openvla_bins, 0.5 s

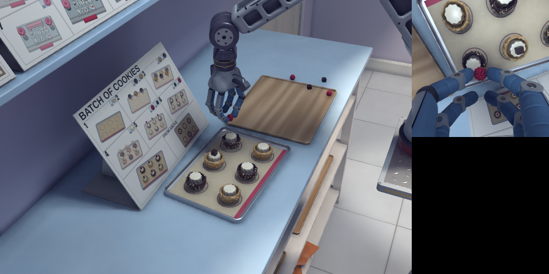R 56 -69 1342, 4 79 61, -76 42 -50, 15, tips 18 -15 147, 18 16 147, -18 13 146, -18 -11 146. Camera 1743, -5 -80 -60

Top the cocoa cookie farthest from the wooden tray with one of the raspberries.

78 180 68 127 140 137 2 128 128 128 128 128 128 128 128 128 128 128 128
